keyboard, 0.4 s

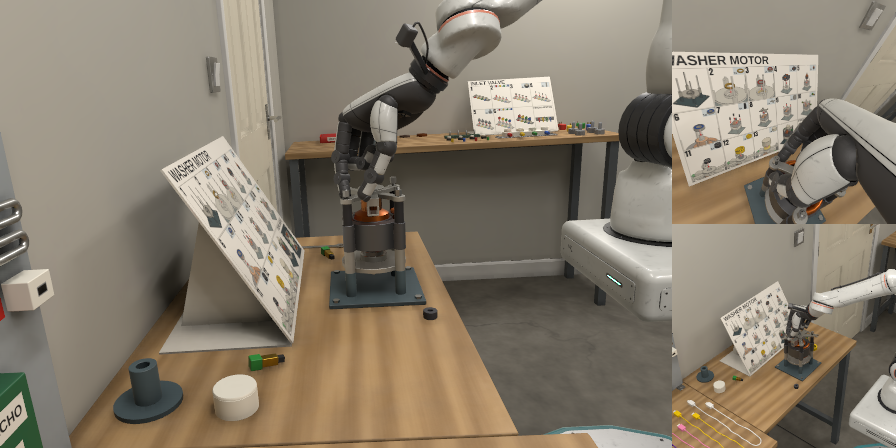R 24 170 832, -25 94 -24, -70 -1 71, 8, tips 22 47 176, 22 90 179, 9 62 105, -14 57 94, -30 56 84. Base. Camera 1165, -2 27 96, 100 6 0

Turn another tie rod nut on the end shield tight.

> a30 r1 s3 x1
